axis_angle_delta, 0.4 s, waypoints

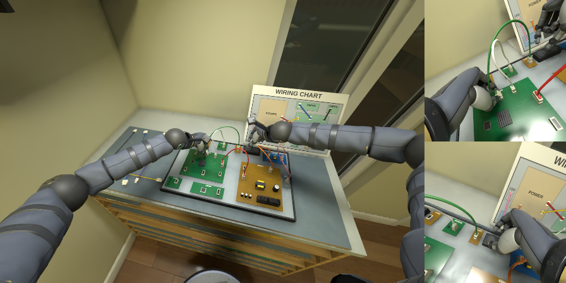R 622 -235 95, 12 35 -93, 94 -34 0, 12, tips 15 27 124, 15 66 126, 7 43 74, -10 40 66, -21 39 59. L 613 -34 71, -4 -30 -95, -94 33 -7, 0, tips 12 -36 123, 16 -56 126, 7 -45 63, -10 -43 56, -22 -41 51. Base. Camera 128 -8 625, 70 -8 -71, -11 -99 0

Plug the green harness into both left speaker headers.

right position: 0.1 0.0 -0.1; rotation: 0.37 0.93 0.10 0.1; gripper: 1.2; thumb: 0.0 -0.1 0.0; index: 0.0 0.0 0.0; middle: 0.0 0.0 0.0; ring: 0.0 0.0 0.0; little: 0.0 0.0 -0.1
left position: -0.2 -0.2 -1.2; rotation: 0.51 0.65 -0.56 0.8; thumb: 0.8 -3.4 -1.7; index: 0.8 3.7 -2.2; middle: 0.0 0.0 0.0; ring: 0.0 0.0 0.0; little: 0.1 0.0 0.1
base: 0.0 0.0 0.0
